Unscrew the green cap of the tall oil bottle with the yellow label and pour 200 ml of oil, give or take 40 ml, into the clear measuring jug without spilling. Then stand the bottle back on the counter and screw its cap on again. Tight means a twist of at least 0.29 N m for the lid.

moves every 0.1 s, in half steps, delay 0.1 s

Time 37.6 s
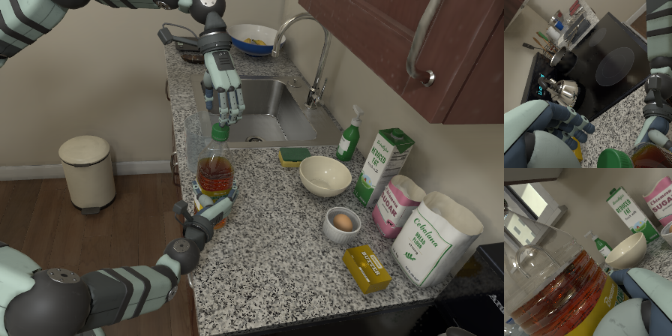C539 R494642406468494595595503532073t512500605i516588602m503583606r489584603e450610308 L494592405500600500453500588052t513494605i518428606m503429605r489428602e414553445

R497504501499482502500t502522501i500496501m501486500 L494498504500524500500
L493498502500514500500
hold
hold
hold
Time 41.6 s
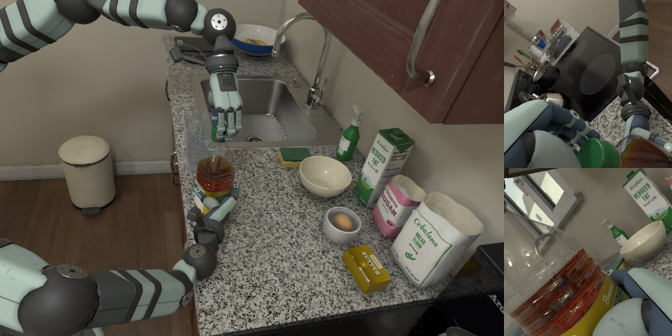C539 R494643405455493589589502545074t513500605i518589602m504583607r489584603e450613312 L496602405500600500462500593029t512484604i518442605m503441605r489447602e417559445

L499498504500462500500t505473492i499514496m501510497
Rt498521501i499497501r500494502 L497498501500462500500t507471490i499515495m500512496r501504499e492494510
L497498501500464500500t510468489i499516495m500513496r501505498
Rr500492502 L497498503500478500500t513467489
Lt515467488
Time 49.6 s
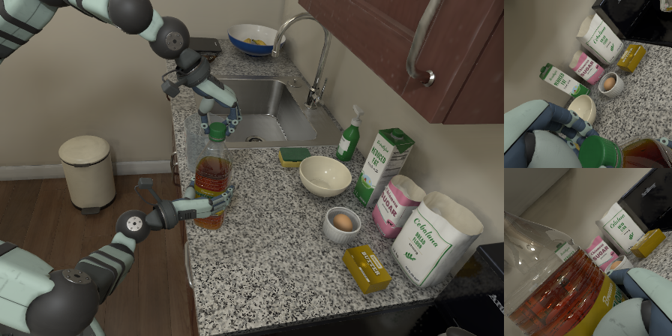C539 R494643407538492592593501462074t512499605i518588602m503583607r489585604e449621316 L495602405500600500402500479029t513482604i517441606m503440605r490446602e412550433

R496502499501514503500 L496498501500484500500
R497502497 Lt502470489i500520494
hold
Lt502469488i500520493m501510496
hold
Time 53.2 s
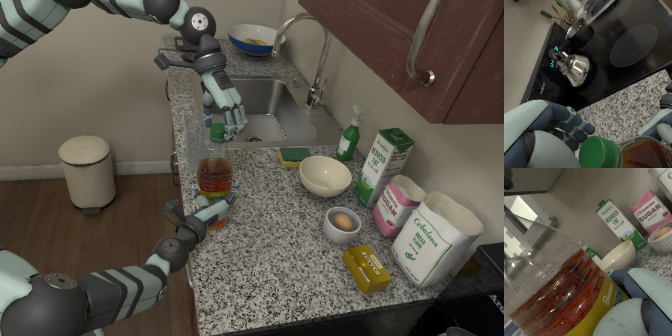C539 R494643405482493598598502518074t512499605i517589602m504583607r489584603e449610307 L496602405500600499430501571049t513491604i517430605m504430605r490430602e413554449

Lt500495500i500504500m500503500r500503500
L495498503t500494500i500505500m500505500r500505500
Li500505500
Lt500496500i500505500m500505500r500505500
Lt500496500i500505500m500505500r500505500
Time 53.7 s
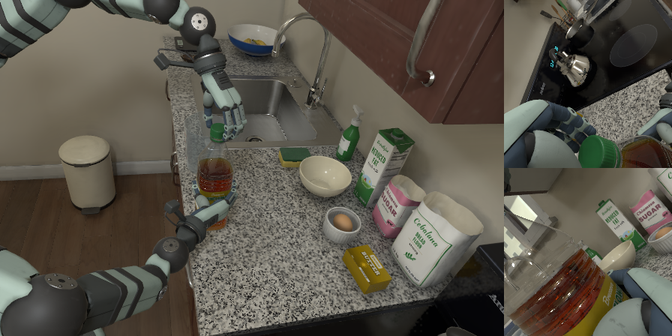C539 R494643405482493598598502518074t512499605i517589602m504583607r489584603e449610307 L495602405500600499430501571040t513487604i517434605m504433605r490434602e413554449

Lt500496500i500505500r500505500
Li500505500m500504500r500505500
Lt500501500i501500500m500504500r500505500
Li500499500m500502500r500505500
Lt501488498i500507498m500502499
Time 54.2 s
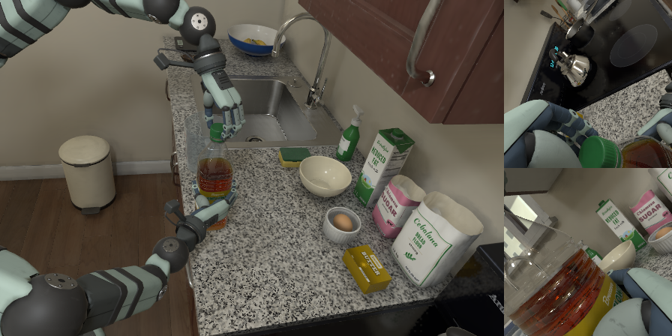C539 R494643405482493598598502518074t512499605i517589602m504583607r489584603e449610307 L495601405500600499430501571033t513484604i518439606m504439605r490441602e413554449

Lt502476494i499514497m500505499
Lt501480495i500512497m500505498
Lt501481495i499512497m500506498
Lt501481495i499513497m500508498
Lt501479494i499515496m500509497
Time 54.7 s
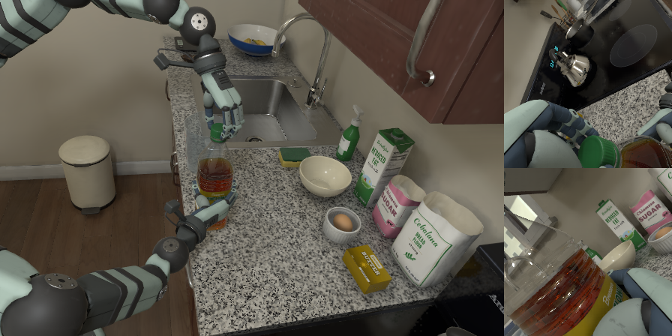C539 R494643405482493598598502518074t512499605i517589602m504583607r489584603e449610307 L495602405500600499430500571029t513481604i518440605m503439605r490444602e413554449

Lm501509498r500501500
Li500514497m501508498
hold
hold
hold
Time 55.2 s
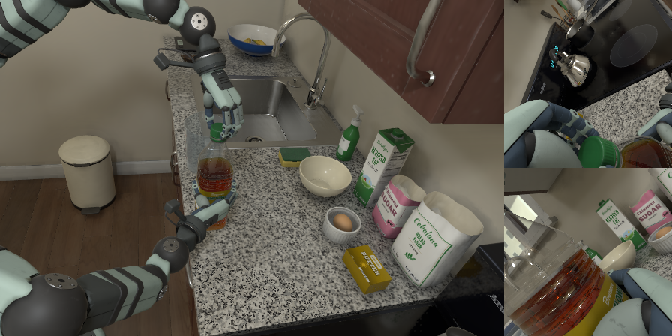C539 R494643405482493598598502518074t512499605i517589602m504583607r489584603e449610307 L495601405500600499430501571029t513482604i518440605m503439605r490445602e413554449

R494502504499504502500 L495500503500492500500
R492502504499512502500 L495500503500478500500e503502499
R492502504501524503500 L497500503502460501500
R492502504501536503500 L497500503502440501500
R492502504499544502500 L497498501500426500500
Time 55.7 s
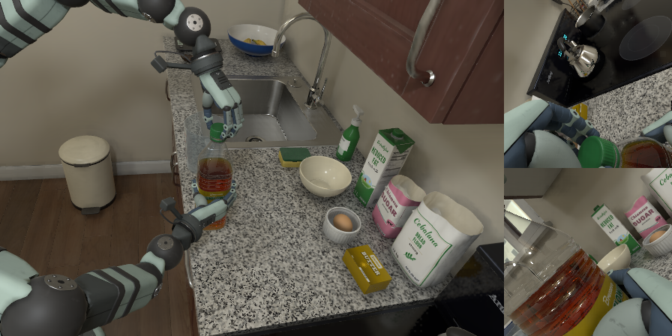C539 R494643406491493599600502509074t513499605i517589602m504583607r489584603e449611307 L495601405500600500419500559029t512481604i519441605m503439605r490445602e412553449

R493500502499550502500 L497498501500416500500t502477493i498514496m500509497
R494500500501552503500 L497498501500414500500t503479494i498513496
R494500498501550503500e496550545 L498498499502418501500
R495502496501542503500 L497498501503432499500
R495502496501532503500 L496498499501450498500
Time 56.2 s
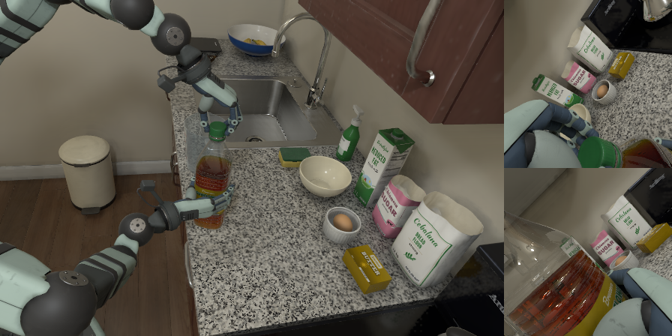C539 R494643407533493594595502467074t512499605i517589602m503583607r489584603e449620314 L495601405500600499401500489029t513482604i518441605m503440605r490445602e411549435

R494502498501520503500 L496496501500470500500
R496502499501510503500 L497494503500486500500
L497492503
L497490501
L497492501t500478494m501507498
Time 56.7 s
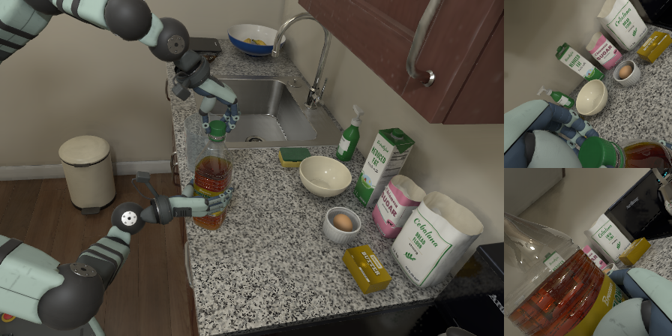C539 R495643407547492588588502453074t512499605i517589602m504583607r489584603e448625321 L495600405500600499407500463029t514482604i517441605m503440605r490445602e412550426

R497502497
Rt502521501i501498501r499492502
hold
hold
L497492501
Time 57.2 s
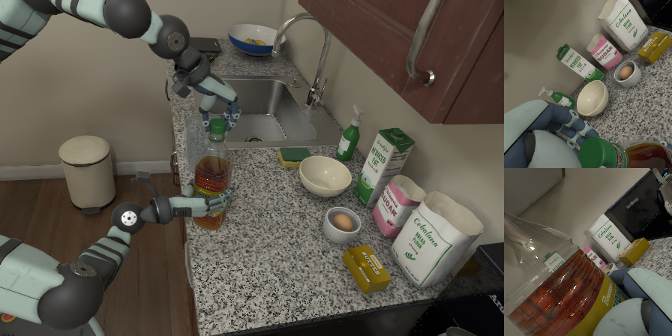C539 R495643407547492588588502453074t512499605i518589602m504583607r489585603e448625321 L495599405500600500407500463029t513482604i517441605m503440605r490445602e412550425

L496480501
L495462503500502500500
L491452510500504500500
L473462538500510500500
L455480567500516500500
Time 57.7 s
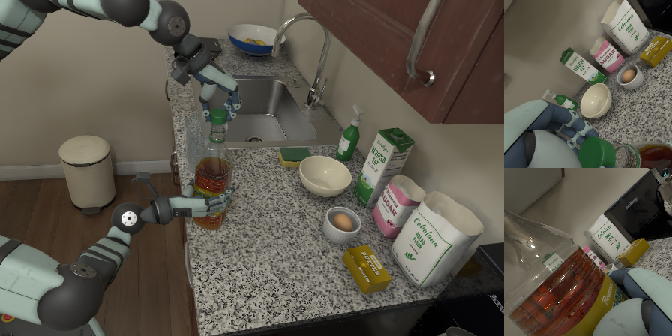C539 R495643406547492588588502453074t513499605i518589602m504583607r489584603e448625321 L495593406500600500406500465029t512482604i517441605m503439605r490445602e410549424

L442494586500522500500
R494500504 L437504591500524500500
R496494501499500502500 L438510587500524500500
R494482498499500502500 L441512584499522502500
R496460499498500499500 L442518582499522502500
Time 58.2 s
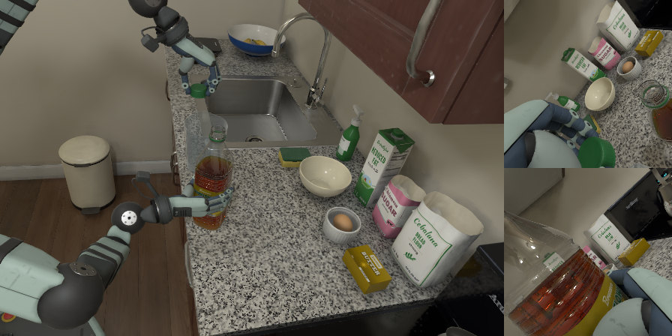C539 R495643407547493588588502453074t513499605i518589602m503583607r489584603e448625321 L481591427501600500401501483029t512482604i517441605m503439605r490445602e398541455

R498438499496502494500 L440524581500522500500
R503432505487502487500 L438530581500522500500e446540596
R505436510478502482500 L440536581499522502500
R510456514473502481500t501521501i500497501r502492501 L444542581499520502500
R514478515471502480500 L446544577500520500500
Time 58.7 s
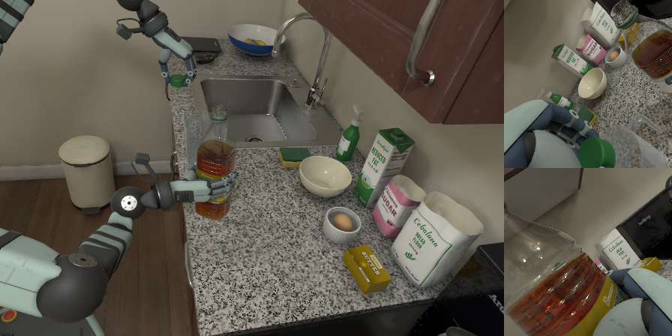C539 R496631408548499588587491452074t512499605i517589602m502583607r487584603e451616320 L467599450500600500400500504029t512482604i517441605m503439605r490445602e382549482

R516492516469500477500 L446544575500520500500
R514494515469500477500 L446544575500520500500
R512496514471502478500 L448542569500520500500
R512494514471502478500 L452536562500518500500
R512496514471502478500e501492515 L465524543500512500500
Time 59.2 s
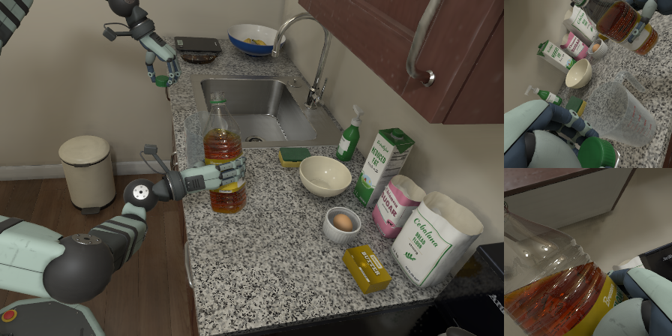C539 R501629412550514586582461458074t513499605i517589602m502582607r488583603e452611323 L453612471500600499403500523029t512482604i517441605m503439605r490445602e365565498

R513494513471502478500 L477516524502508501500
R513496511471502480500t499522501r502493501 L489506509
R513496511471502478500 L496500501
R510496514471502478500
R510496514471502478500
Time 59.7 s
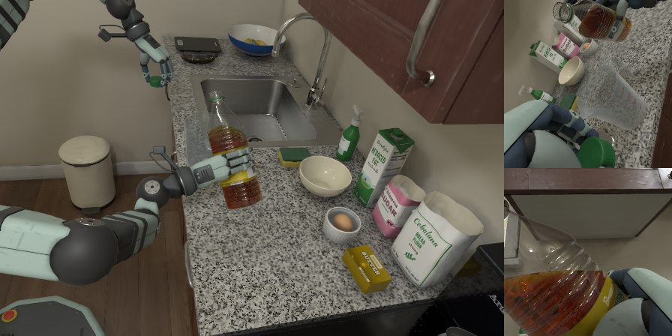C539 R505630417555526579572436471074t513499605i517589602m502582607r488583603e453607328 L448616478500600500404500529029t512482604i517441605m503439605r490445602e360570502

R510494514471502478500
R511498512471502480500
R509496511475502481500t498522501r503494501
R508496507478502484500
R503494503485500489500
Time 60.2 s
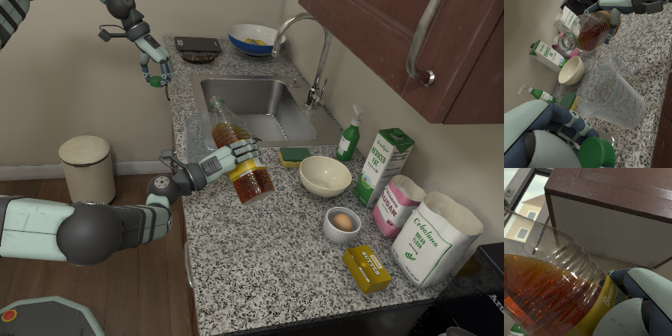C539 R510630421562534571558419489074t513499605i517589602m502582607r488583603e453604333 L448616478500600500404500529029t512482604i517441605m503439605r490445602e360570502

R500494500490500492500
Rt497522501m502487500
hold
hold
hold
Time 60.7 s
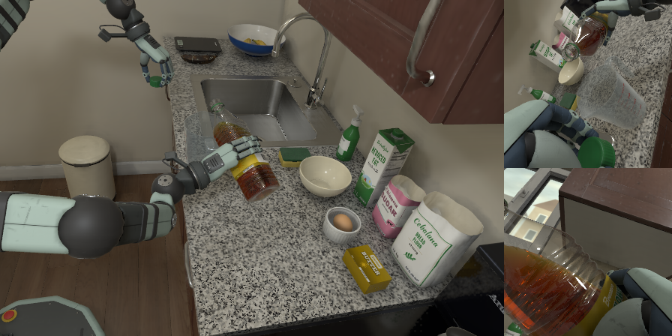C539 R511630422564536568553415495075t513498605i517589602m503582607r489583603e453602334 L448616478500600500404500529029t512482604i517441605m503439605r490445602e360570502

hold
R498496493 L496496492
Lt503478494e508504501
L497496495500500500500
R495494496 L497498497
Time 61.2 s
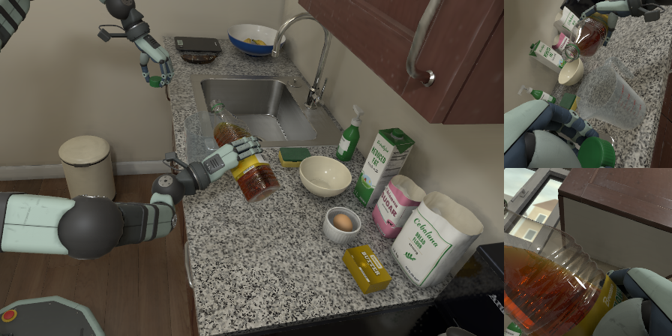C539 R511631422564536568553416495075t513498605i517589602m503582607r489583603e453602334 L448616478500600500404500529029t512482604i517441605m503439605r490445602e360571502

Rt496522500i500498500m501487499r501494501
hold
R493492496493500496500
R490492499485500489500t496523501
R492490498482502486500 L497496497
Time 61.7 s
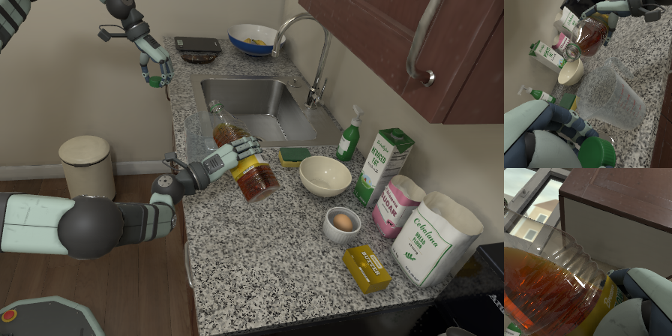C539 R511630422564537567553415497074t512498605i517588602m503582607r489583604e454602334 L448616478500600500404500529029t513482604i517441605m503440605r490445602e360571502

R495486496483500488500t502532499i500488504m500484497r501499500
R497486495484500491500t502537497i500481506e500492494 Le505498497
R498488493486500491500e500494494 Le505498497
R496490492490500492500e501490496
R497490495492500493500i500481504m501487498
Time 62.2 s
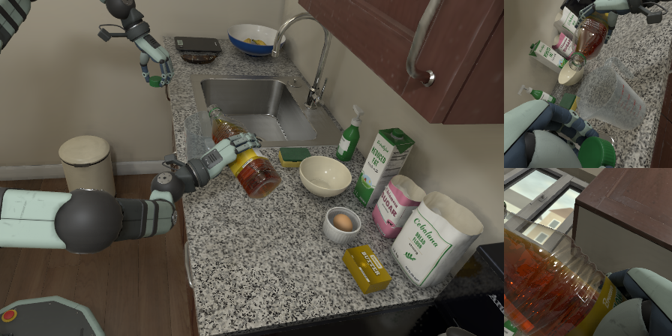C539 R510629421568540561544411509074t513497604i517587604m502579606r490582604e454599334 L448616478500600500404500529029t513482604i517441605m503440605r490445602e360571502

R497492497
hold
hold
hold
hold
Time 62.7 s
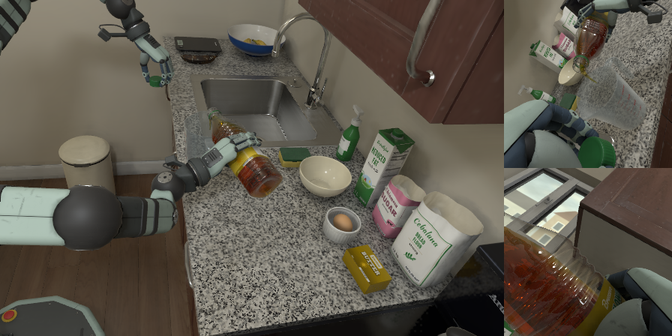C539 R511628421569540560542410513075t513495604i517587605m502578606r490582604e454597334 L448615478500600500404500529029t513482604i517441605m503440605r490445602e360571502

hold
hold
hold
hold
hold
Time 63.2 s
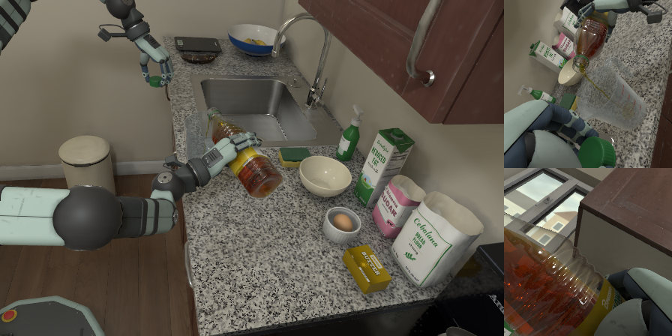C539 R511628421569540560542410513075t513495604i517587605m502578606r490582604e454597334 L448615478500600500404500529029t513482604i517441605m503440605r490445602e360571502

hold
R495492496496500499500
R495492496495500496500
R496492494495500496500
R495494496495500496500
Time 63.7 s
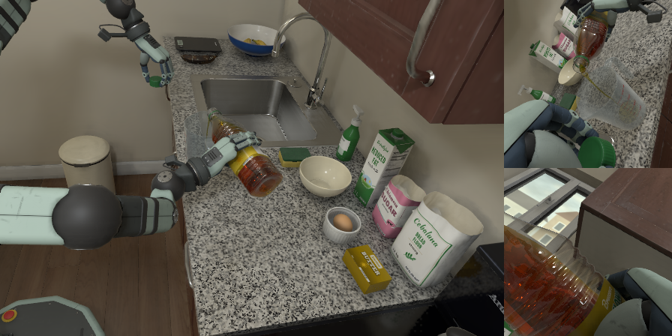C539 R511628421570541559541410514075t513495604i517587605m502578606r490582604e454596333 L448615478500600500404500529029t513482604i517441605m503440605r490445602e360571502

R497492497
hold
hold
Lt501478494i500513497
hold
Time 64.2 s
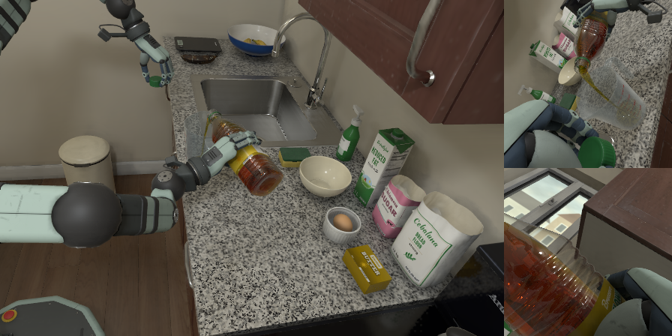C539 R511628421570541558539410516075t512495604i517587605m502578606r490582604e454596334 L448616478500600500404500529029t513482604i517441605m503440605r490445602e360571502

hold
hold
hold
hold
hold
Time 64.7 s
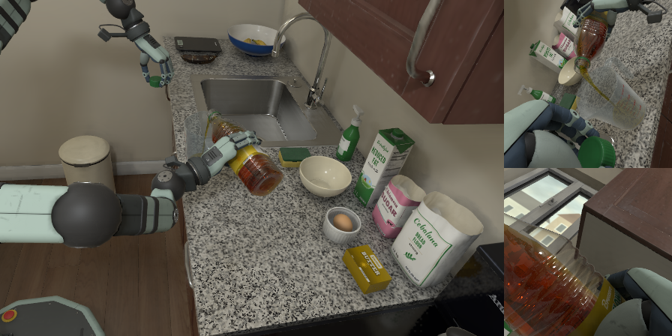C539 R511628421570541558539410516075t512495604i517587605m502578606r490582604e454596333 L448615478500600500404500529029t512482604i518441605m503439605r490445602e360571502

hold
hold
hold
R495492496498500499500
R495492496496500499500
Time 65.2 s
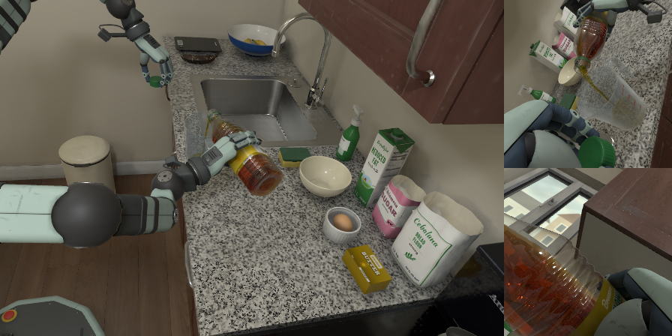C539 R511628421570541558539410516075t512495604i517587605m502578606r490582604e454596333 L448615478500600500404500529029t512482604i518441605m503439605r490445602e360571502

hold
R497494495499500497500
hold
hold
Lt503478494
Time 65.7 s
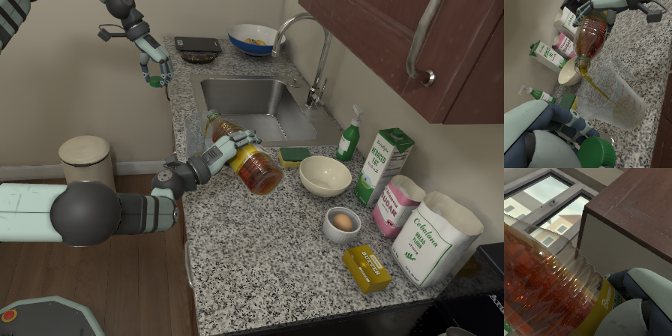C539 R511627421571541558538409517075t512495604i517587605m502578606r490582604e454595333 L448615478500600500404500529029t512482604i518441605m503439605r490445602e360571502

hold
hold
hold
hold
hold
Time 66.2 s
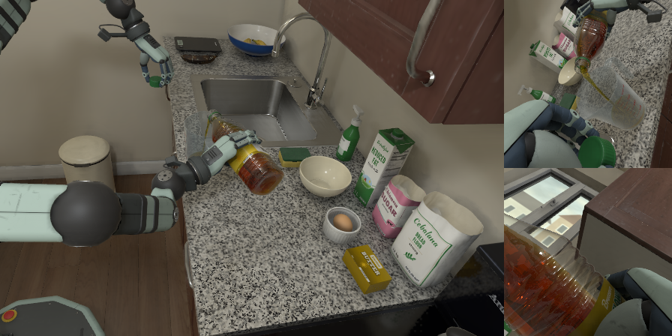C539 R511627421571541558538409517074t512495604i517587605m502578606r490582604e454595333 L448615478500600500404500529029t513481604i518441605m503439605r490445602e360571502

hold
hold
hold
R495494496498500499500
hold
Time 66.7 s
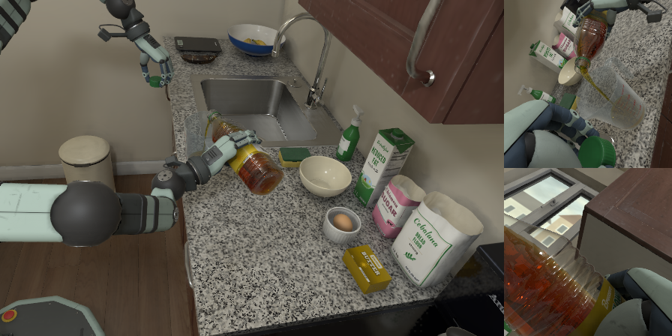C539 R511627421571541558538409517074t512495604i517587605m502578606r490582604e454595333 L448615478500600500404500529029t513481604i518441605m503439605r490445602e360571502

R497494497499500497500
R497494497
R495494496498500499500
hold
hold
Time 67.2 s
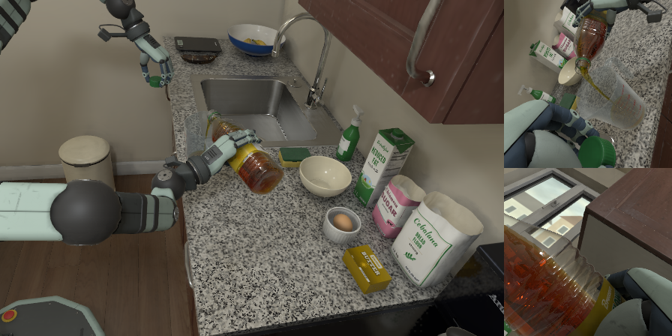C539 R511627421571541557538409519074t512496604i517587605m502578606r490582604e454594333 L448616478500600500404500529029t513481604i518441605m503439605r490445602e360571502

hold
hold
hold
hold
hold
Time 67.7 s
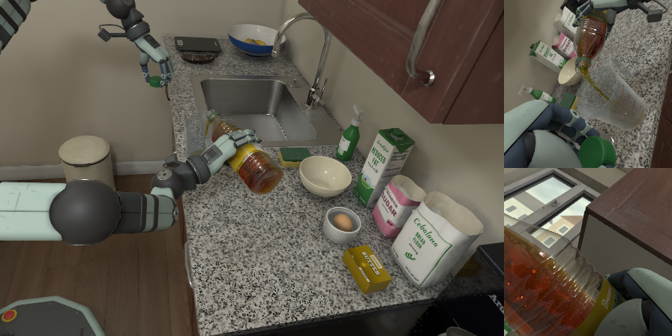C539 R511627421571541557538409519074t512496604i517587605m502578606r490582604e454594333 L448615478500600500404500529029t513481604i518441605m503439605r490445602e360571502

hold
hold
hold
hold
hold
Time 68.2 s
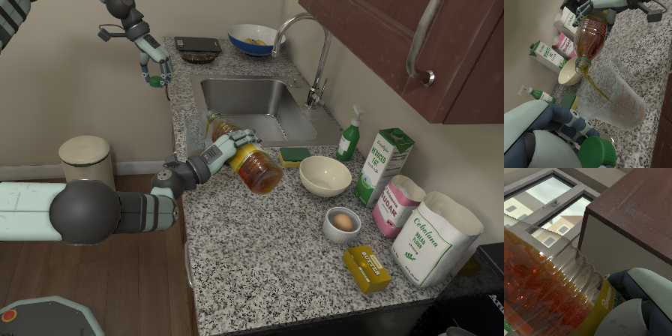C539 R511627421571541557538409519074t512496604i517587605m502578606r490582604e454594333 L448615478500600500404500529029t513481604i518441605m503439605r490445602e360571502

hold
hold
hold
hold
hold
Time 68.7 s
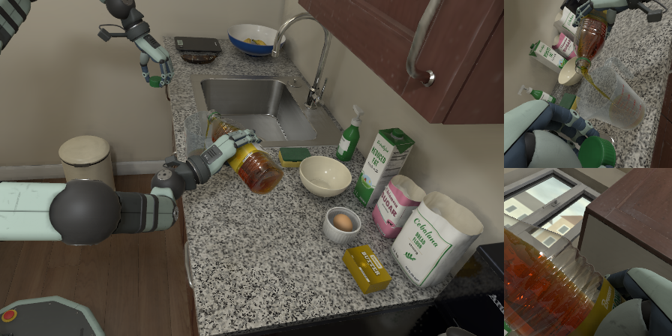C539 R511627421571541557538409519074t512496604i517587605m502578606r490582604e454594333 L448615478500600500404500529029t513481604i518441605m503439605r490445602e360571502

hold
R497496497
R497500497505500504500
R497504497512500508500
R494508498519500513500
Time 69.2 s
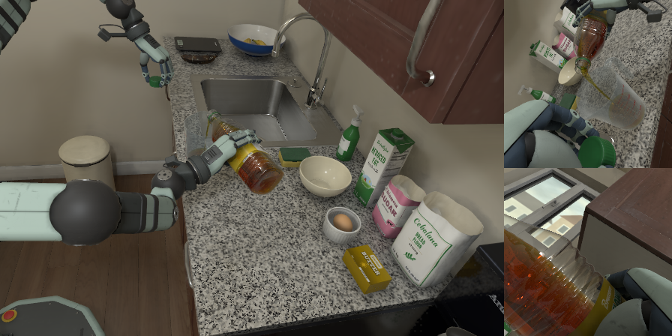C539 R511627421571541558539409517074t512496604i517587605m502578606r490582604e454595333 L448615478500600500404500529029t513481604i518441605m503439605r490445602e360571502

R494510500524500516500
R493510502526500517500
R493506502523500514500
R493504502516500509500
R494500500509500505500
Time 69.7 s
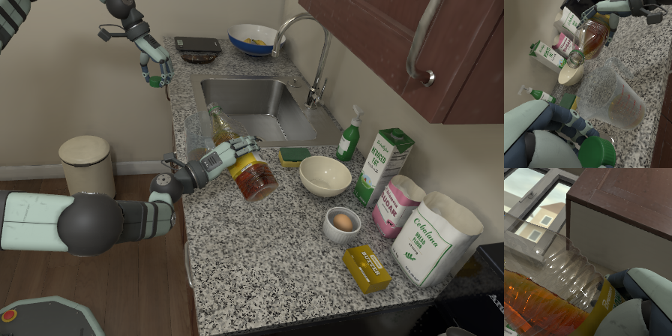C539 R510631422565538566551414499074t512496604i517588605m502578606r490582604e453602335 L448615478500600500404500529029t513481604i518441605m503439605r490445602e360571502

hold
hold
hold
hold
hold
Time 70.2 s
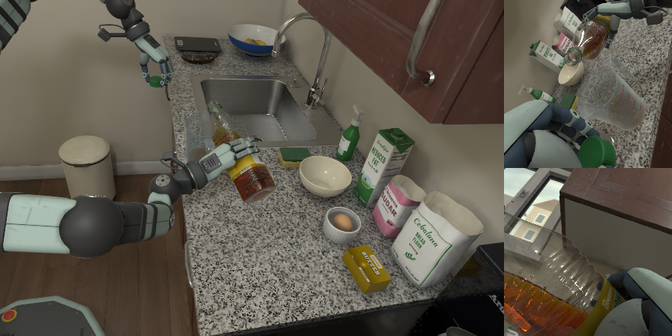C539 R509631423564536567553415495074t513496604i517588605m502578606r490582604e453603335 L448615478500600500404500529029t513481604i518441605m503439605r490445602e360571502

hold
hold
hold
R496496494501500503500
R492494493505498504500
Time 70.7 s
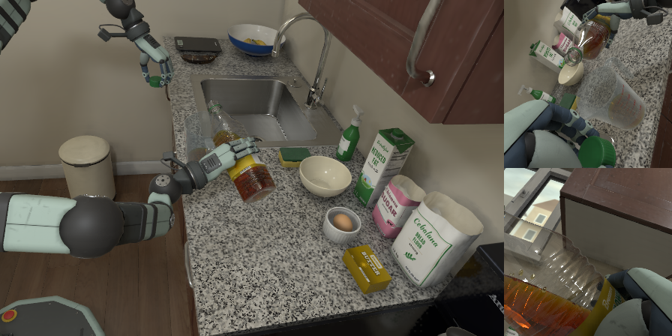C539 R509631423564536567553415495074t513496604i517588605m502578606r490582604e453603335 L448615478500600500404500529029t513481604i518441605m503439605r490445602e360571502

R489494490512498508500
R487494487517500512500
R484494484522500516500
R483492482527498519500 L497496495
R479494481529498522500 L501492490500498500500
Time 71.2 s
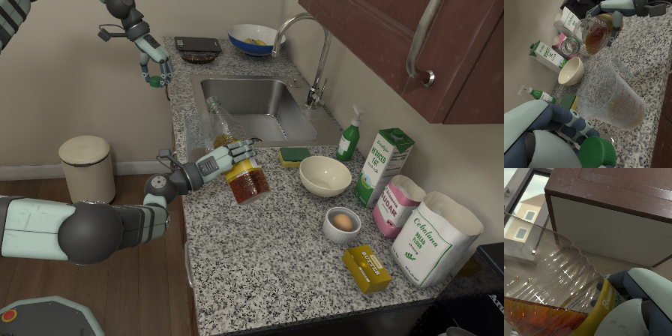C539 R507631421561533572561422484074t513496604i517588605m502578606r490582604e453605333 L448615478500600500404500529029t513481604i518441605m503439605r490445602e360571502

R479494481529498520500e499524483 L506486481500496500500
R481494481529498520500 L517472466500492500500
R481494481527498521500 L528460452500488500500i498514496
R479492481529498520500 L537448436501484498500
R478494482529498520500 L543440426501480498500
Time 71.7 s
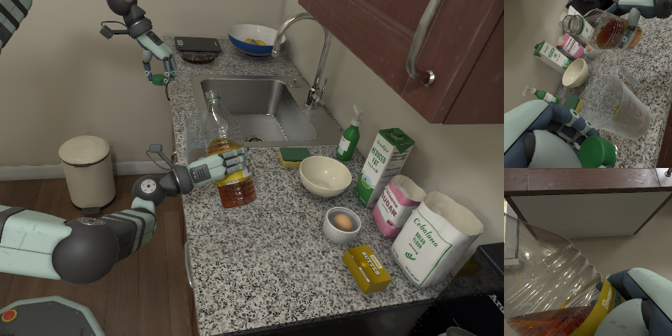C539 R502630417554523581575443467074t512496604i517588605m502578606r490582604e453609328 L452610472499600499403500523029t513481604i518441605m503439605r490445602e365565498

R478494482529498520500 L546436422500478500500
R478494482529498522500t504538498 L546436422500480500500
R476496482529498522500 L549438421501480498500
R478496482529498520500 L549444419501478498500
R478498482529498520500 L551452415500476500500
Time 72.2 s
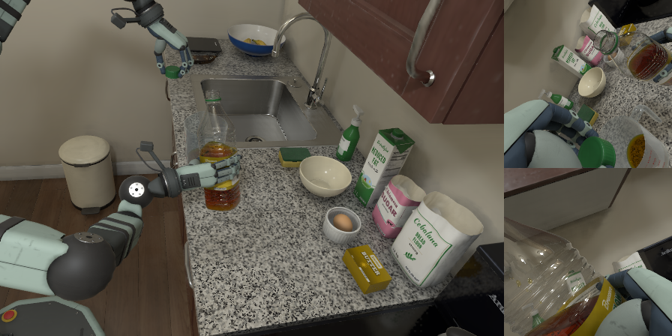C539 R497629413549509587584471455074t511496604i517588605m502578606r490582604e452613324 L465594452500600500400500505029t513481604i517440605m503439605r490445602e379548481

R478500484529498520500t506538498 L554458412500476500500
R480518485525498519500 L554470410500476500500e572480395
R485536489522498518500 L557480409501476498500e572494389
R491542495515500511500 L556490411501476498500
R494534498509500505500 L556496413501476498500
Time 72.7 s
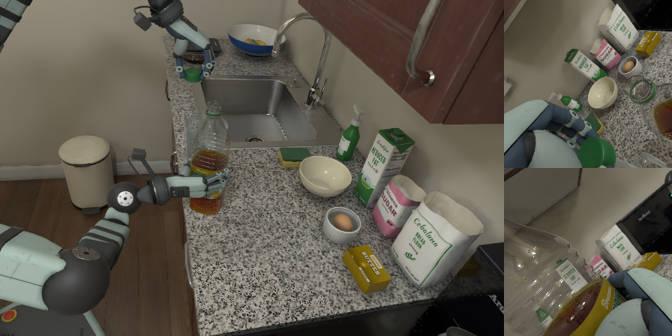C539 R493633409547496588588498453074t511496604i517588605m502578606r490582604e450619322 L480585428500600499402500482029t513482604i517440605m503439605r490445602e396540454

R494522500t508538498i499480504 L548500423500478500500
R496512501501500503500 L537500436501484498500e540530385
L522500457501488498500e523530415
L511498474501492498500e516524444
L503498490
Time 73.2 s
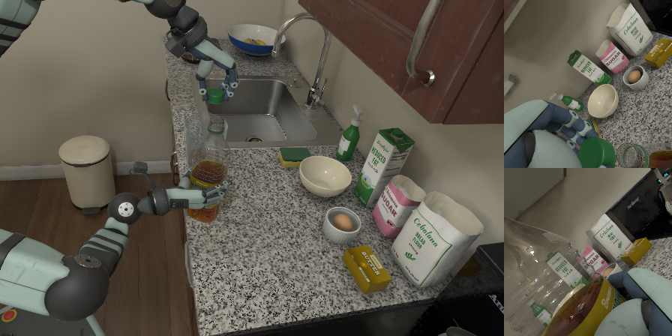C539 R493639409548493588588504452075t512496604i517590604m502579606r490582604e449623324 L493585409500600500406500465029t513481604i517440605m503439605r490445602e407545424

hold
hold
hold
hold
Lt501478493
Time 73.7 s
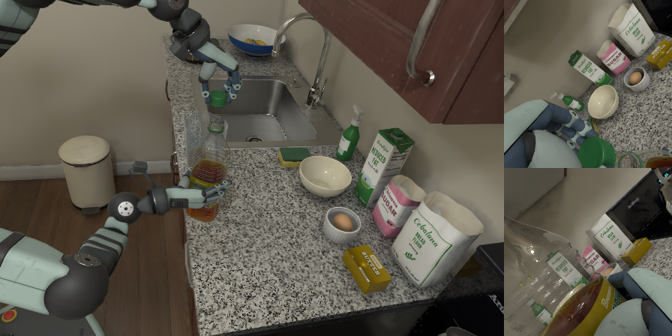C539 R493639409548493588588503452075t512496604i517590604m502579606r490582604e449623324 L494585408500600500407500464029t513481604i517440605m503439605r490445602e407547420

L492498504
L492500506
hold
hold
hold
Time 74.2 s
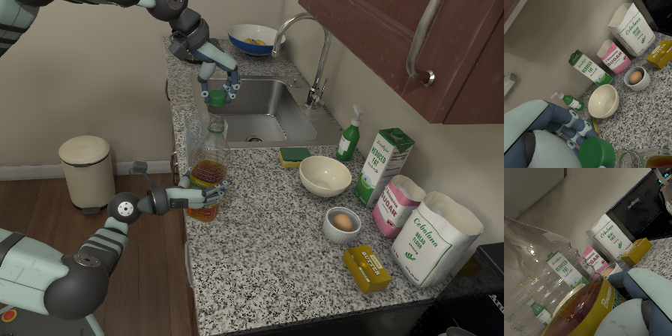C539 R493639409548493588588503452075t512496604i517590604m502579606r490582604e449623324 L494585408500600500407500464029t513481604i517440605m503439605r490445602e407546421

R496502499501500498500e496510499 L496504501
R498508499 L496510501
R498512499501500498500 L493518502
R498512499 L493524502
R497510501 L495522503
